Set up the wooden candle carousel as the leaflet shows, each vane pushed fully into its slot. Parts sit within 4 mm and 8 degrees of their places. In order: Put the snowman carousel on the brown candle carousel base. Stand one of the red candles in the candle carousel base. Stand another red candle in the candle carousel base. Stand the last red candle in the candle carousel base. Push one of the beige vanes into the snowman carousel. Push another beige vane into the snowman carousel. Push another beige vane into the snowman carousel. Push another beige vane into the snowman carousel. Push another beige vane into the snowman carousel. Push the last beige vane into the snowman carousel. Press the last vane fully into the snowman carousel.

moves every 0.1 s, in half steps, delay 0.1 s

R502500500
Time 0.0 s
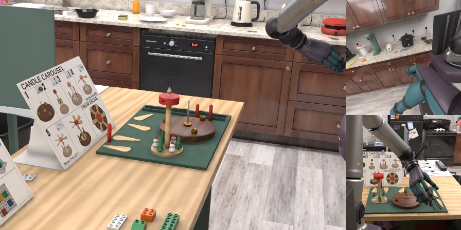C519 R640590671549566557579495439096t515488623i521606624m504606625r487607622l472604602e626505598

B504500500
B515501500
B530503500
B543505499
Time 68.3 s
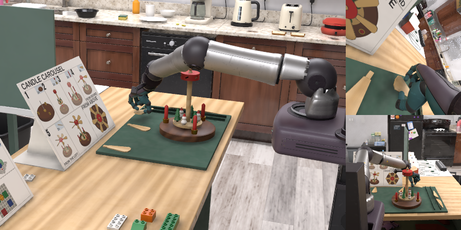C519 R480660718521595523424500565018t517523607i517568608m507544567r490540560l479540554e526576616

Ri501493497m500500497l500501498
Rt500506498i501492497m500501498l500501498
Rt500506497m500501498r500501499
Rl500501499
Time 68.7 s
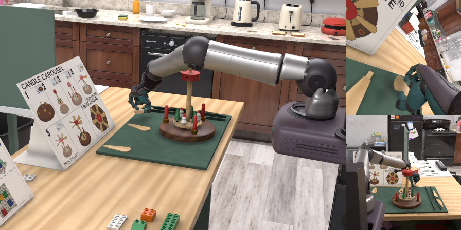C519 R479660718521595523424500565018t517523607i517568608m507544563r490541557l478541552e526576616

R502496498t500507497r500501499
R504480496498498500500i502491496r500501499
R507460487r499502499
R514436469494494502500e506438475
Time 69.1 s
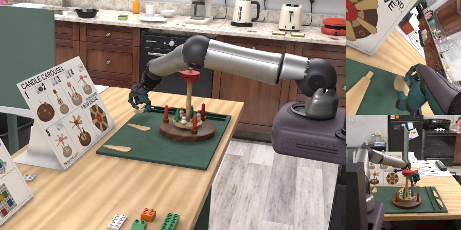C519 R479658718521595523424501565018t517523607i517568608m507545563r490542556l478542551e526575616

R520422446492492503500t500507497
R527412428490490503500i502490495
R529412412490490501500t500508497
R529414404492488499500t500509497i502489495
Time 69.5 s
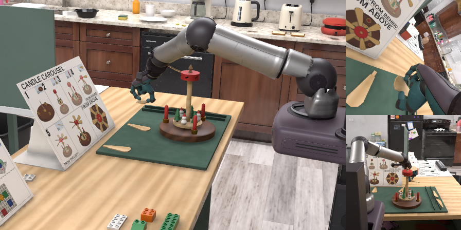C519 R483645708518596520421502561018t517523607i517568608m507545563r489543556l478542551e528561610

R528418398492488497500t500510496i502488494e534412423
R528422396492486497500e538422419
R528426394492486495500
R528428392491486493500
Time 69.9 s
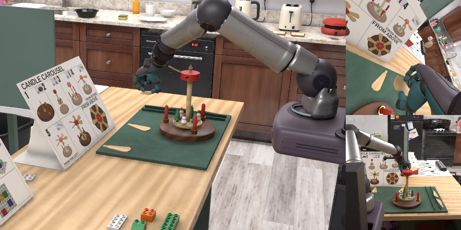C519 R487631690517597517416505555018t516523607i517568608m507545563r489543556l478542551e534544597

R530432389491484489500
R536434389491482485500
R544438392490482481500e552456424
R558442399488482473500e549466432
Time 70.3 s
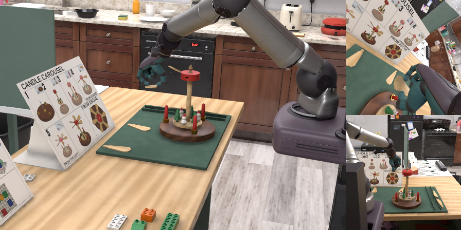C519 R492619670522597514412513545018t516523607i517568608m507545563r489543556l478542551e543532583

R572448412485484467500e544474444
R579458438483486459500e528482470
R580470466481488457500e510492493
R566486501483492465500e489502517
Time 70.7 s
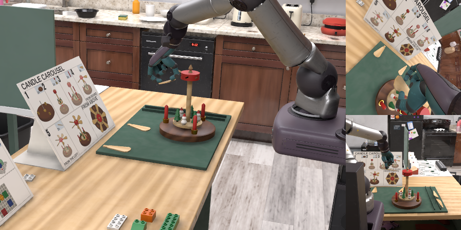C519 R505611656539592509412534535018t516523607i517568608m507545563r489543556l478542551e552526573

R546498525488496475500
R529504532
R518506527
R509504517500500498500
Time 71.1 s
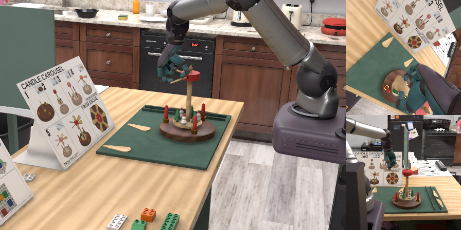C519 R513610658551586504417548529018t516523607i517568608m507545563r489543556l478542551e550527576

R507502510
hold
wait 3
R504498506
R505498510
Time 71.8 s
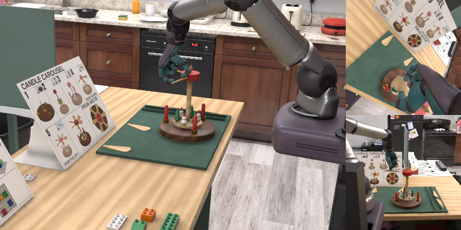C519 R513611660552585505418548530018t516523607i517568608m507545563r489543556l478542551e549527578

R507498512
R507498512
R507498512
R507500510
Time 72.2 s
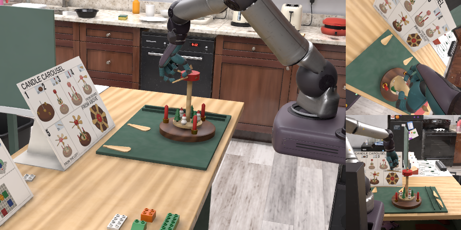C519 R514610661552585504418548529018t516523607i517568608m507545563r489543556l478542551e549527579

R507500510
R505500508
R504500506
R504500504
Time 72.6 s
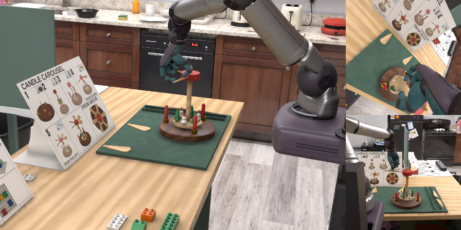C519 R514611663552585504418548530018t516523607i517568608m507545563r489543556l478542551e549527580

hold
hold
R502498502
hold
hold
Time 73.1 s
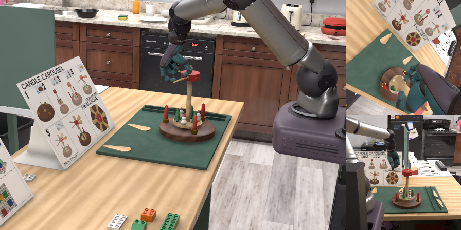C519 R515611663552585505418548530018t516523607i517568608m507545563r489543556l478542551e548527580

hold
R504498504
R506498506
R507500510
R507500514
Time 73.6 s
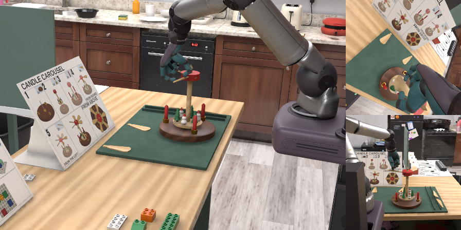C519 R515611663552585504418548530018t516523607i517568608m507545563r489543556l478542551e548527581

R507500514
R507500512
R508500505500494500500
R512500501500488500500
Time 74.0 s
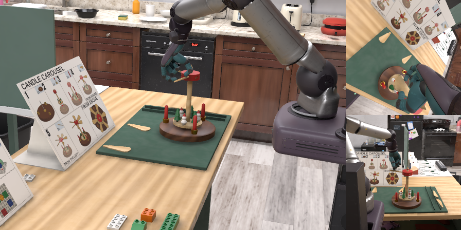C519 R516611666552585504418548529018t516523607i517568608m507545563r489543556l478542551e548527582

R518500497500478500500
R523500492500472500500e524480498
R527498492500466500500e530474500
R529498492500462500500e532472504
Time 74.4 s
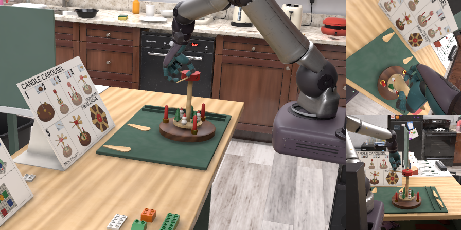C519 R518611665551585510415549520018t516523607i517568608m507545563r489543556l478542551e551524583

R532498494500460500500i502489495e535468507
R532500496500460500500e535468511
R532500498500460500500e537470513
R530498500500460500500e535470517
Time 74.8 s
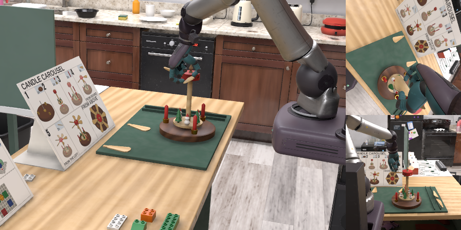C519 R523611664547585522413549500018t516523607i518568608m507545563r489543556l478542551e557519583

R530498502500462500500e533474517
R528498502500466500500e529476518
R522500504500474500500e523484514
R514500503498482500500e515490511
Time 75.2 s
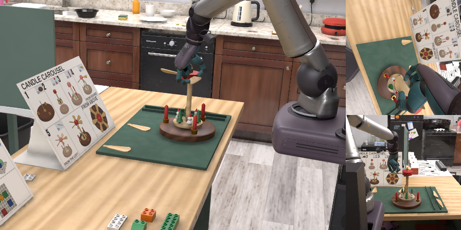C519 R527611665541585533415549480018t516523607i518568608m507545563r489543556l478542551e563514586

R510500501498490500500e507496508
hold
R504498500500498500500
hold
